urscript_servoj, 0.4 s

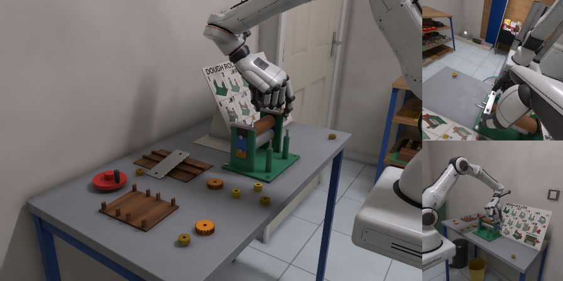R joints 3 31 84 -61 126 141, 537 -132 150, 2 -32 -95, -100 -1 -2, 47, tips 22 19 177, 21 111 178, 9 63 89, -15 61 79, -31 59 72. Torso joints 483. Base. Camera 51 881 496, 54 -76 -38, -81 -58 1
servoj([0.0465, 0.5453, 1.4711, -1.0733, 2.1926, 2.4650])
rq_move(167)
set_thumb([0.022, 0.019, 0.177])
set_index([0.021, 0.111, 0.178])
set_middle([0.009, 0.063, 0.089])
set_ring([-0.015, 0.061, 0.079])
set_little([-0.031, 0.059, 0.072])
set_torso([0.483])
set_base([0.000, 0.000, 0.0000])

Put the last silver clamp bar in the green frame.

servoj([0.0461, 0.5443, 1.4734, -1.0697, 2.1893, 2.4673])
rq_move(151)
set_thumb([0.022, 0.012, 0.177])
set_index([0.021, 0.119, 0.178])
set_middle([0.009, 0.062, 0.091])
set_ring([-0.015, 0.060, 0.081])
set_little([-0.031, 0.058, 0.074])
set_base([0.000, 0.000, 0.0001])
